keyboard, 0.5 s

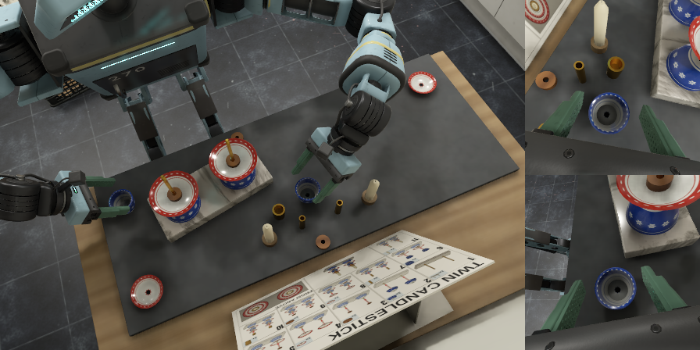R -404 835 364, 54 77 33, 53 -1 -85, 74. L 34 834 379, -54 77 -34, -53 0 85, 74. Base. Camera 916, -7 90 44, 100 8 0

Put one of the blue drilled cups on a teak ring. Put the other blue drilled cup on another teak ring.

R> f11 L> f12 s1
